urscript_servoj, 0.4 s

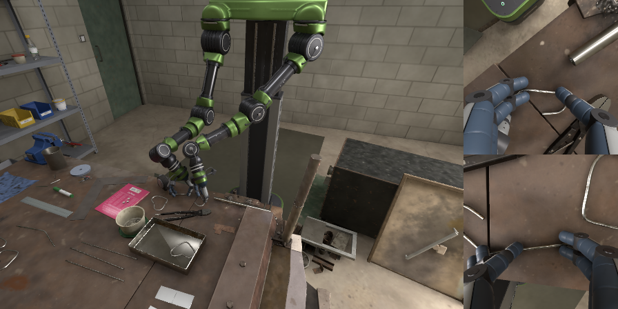R joints 9 20 69 38 -102 69, 579 -228 857, 5 1 -100, 26 -97 0, 50, tips 0 -34 146, 12 34 146, -12 33 146. L joints -42 41 34 -41 -81 -81, 565 -123 857, -3 2 -100, 65 76 0, 36, tips 0 29 146, 12 -26 146, -12 -23 146. Torso joints 721. Camera 1288 271 1628, -79 -27 -55, -32 95 0
servoj([0.1549, 0.3555, 1.1994, 0.6640, -1.7818, 1.2019]) # right
rq_move(153) # right
set_thumb([0.000, -0.034, 0.146]) # right
set_index([0.012, 0.034, 0.146]) # right
set_middle([-0.012, 0.033, 0.146]) # right
servoj([-0.7402, 0.7184, 0.5939, -0.7071, -1.4166, -1.4064]) # left
rq_move(182) # left
set_thumb([0.000, 0.029, 0.146]) # left
set_index([0.012, -0.026, 0.146]) # left
set_middle([-0.012, -0.023, 0.146]) # left
set_torso([0.721])

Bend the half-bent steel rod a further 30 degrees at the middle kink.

servoj([0.1494, 0.3952, 1.0993, 0.6414, -1.7965, 1.0641]) # right
rq_move(134) # right
set_thumb([0.000, -0.040, 0.146]) # right
set_index([0.012, 0.033, 0.146]) # right
set_middle([-0.012, 0.041, 0.149]) # right
servoj([-0.7498, 0.6883, 0.6119, -0.7146, -1.3184, -1.5473]) # left
set_thumb([0.000, 0.018, 0.144]) # left
set_middle([-0.012, -0.043, 0.150]) # left
set_torso([0.719])
